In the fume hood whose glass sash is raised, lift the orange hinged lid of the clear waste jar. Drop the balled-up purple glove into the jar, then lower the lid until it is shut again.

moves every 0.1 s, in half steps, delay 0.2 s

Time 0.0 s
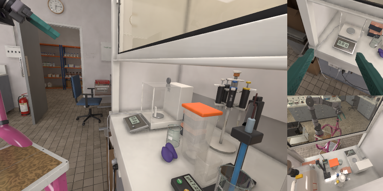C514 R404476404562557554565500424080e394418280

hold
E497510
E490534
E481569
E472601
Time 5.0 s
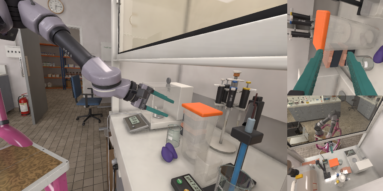C514 R530539368587538530467592478045e394459366

R527476471519500475500e541548528
R519482477515498481500e535538520
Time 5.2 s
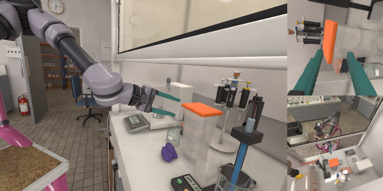C514 R534536364590529532474595485045e399464369

R513486483511498485500e529528515
R506492492505500490500e516516507
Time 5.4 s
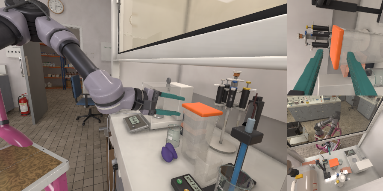C514 R537534361592517534485599493045e403469372

Re506506504
hold
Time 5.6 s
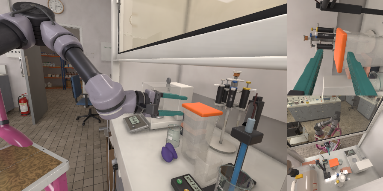C514 R539532359593512535489599496045e407472374

R498498498
hold
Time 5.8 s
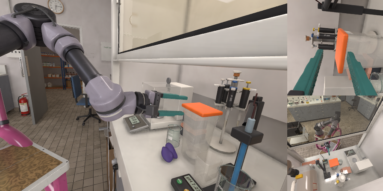C514 R539532359593510535490599496045e407472374

hold
R498496500
R496496498
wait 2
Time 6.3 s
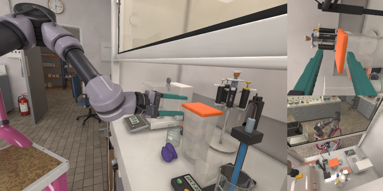C514 R539532359593510535490599496045e407472374

hold
R507506516502500498500
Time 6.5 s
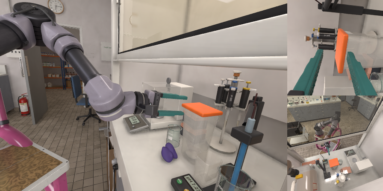C514 R538532359593511535490599496045e407472374

R516516533504498494500
R529524551505498490500e510570536
R537526554505500488500e514582537
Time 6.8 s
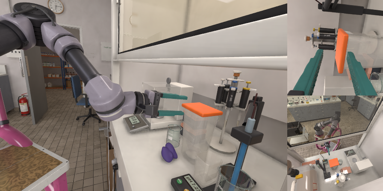C514 R539533360593510535491600497045e407473374

R538522548503500490500
R534512530502500492500
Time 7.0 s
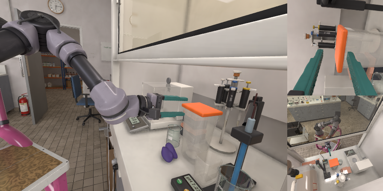C514 R542535365593506536494600498045e408479378

R527502517
R523498511
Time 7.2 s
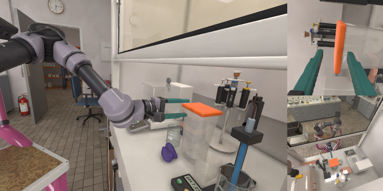C514 R546538370593502536498600500045e410487381

R516496505
R508492504
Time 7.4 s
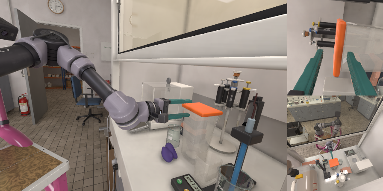C514 R549538372593500536500600500045e412489381

R502486500
R500478500
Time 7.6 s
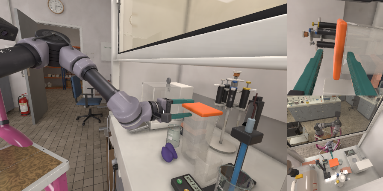C514 R551538373593500536500600500045e413490381

R500470500
R500462500
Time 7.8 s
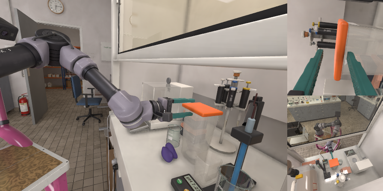C514 R552537373593500536500600500045e414489381

R504458502
R508462504
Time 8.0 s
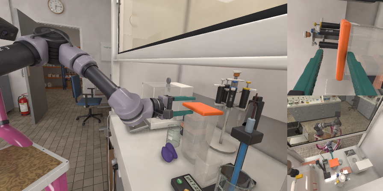C514 R552535373593501536500600500045e413487380

R512482505
R518502507
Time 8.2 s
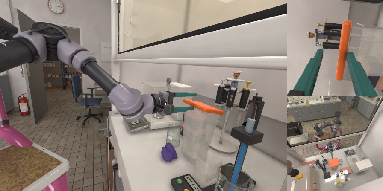C514 R552531374593500536500600500045e413484379

R526514509
R531508510502500498500
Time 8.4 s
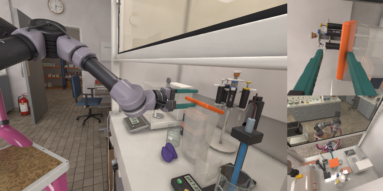C514 R554528374593500536500600500045e413482378

R524492509504500496500
R514476507504500492500
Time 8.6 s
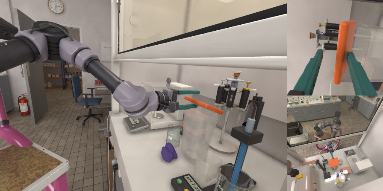C514 R557530375593500536500600500045e416484379

R510466503505500488500
R508462504505500484500
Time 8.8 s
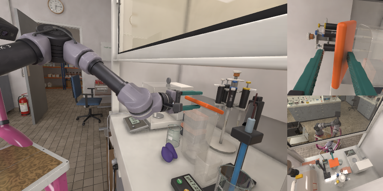C514 R560530376593499536501600501045e418486379

R510460503505500484500
R510462503505500484500e504526508
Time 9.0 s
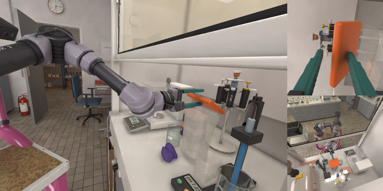C514 R561527377593495536505600502045e418487379

R514462505505500486500e508526508
R514464505505500486500
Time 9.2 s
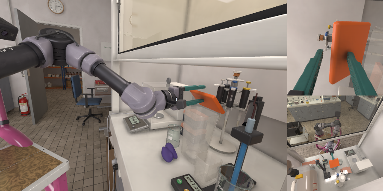C514 R562523377593489536510599504045e419489380

R514466505505500488500
R512470503504500492500
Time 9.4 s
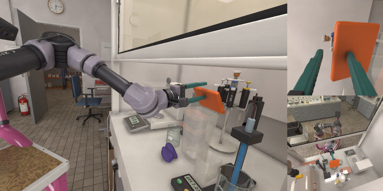C514 R564520378592484536515599506045e420492381

R508480502502500496500
R502490500
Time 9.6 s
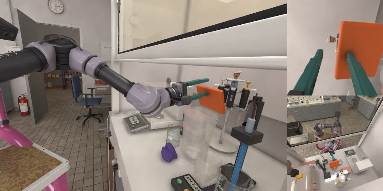C514 R565517379591479535520598508045e421493381

hold
hold
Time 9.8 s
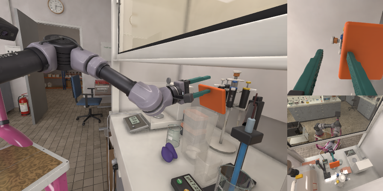C514 R567514379591477535521597508045e422493381

R490502497494502498535
R480506493484504497500
R469512490472506497500
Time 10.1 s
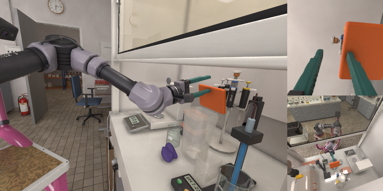C514 R567514379591477535521597508045e422493381

R461518486464508498500
R457524486460508500500
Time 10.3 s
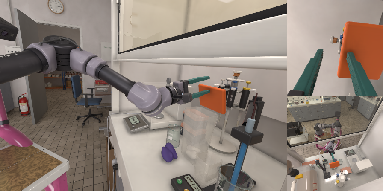C514 R565515379591478535522597503045e420494381

R457528486460506502500
R461532484460504506500
